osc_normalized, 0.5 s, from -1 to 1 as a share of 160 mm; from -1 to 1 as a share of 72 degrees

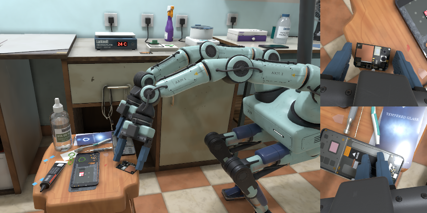R 635 1 512, 46 25 -85, 50 -87 2, 13. L 623 178 511, 38 43 -82, 74 -67 0, 75. Camera 693 821 984, -23 -89 -40, -97 23 4

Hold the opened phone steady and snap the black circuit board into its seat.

[0.000, 0.001, 0.000, 0.000, 0.000, 0.000, 0.71, 0.000, 0.000, -0.021, -0.001, -0.003, 0.001, -0.27]
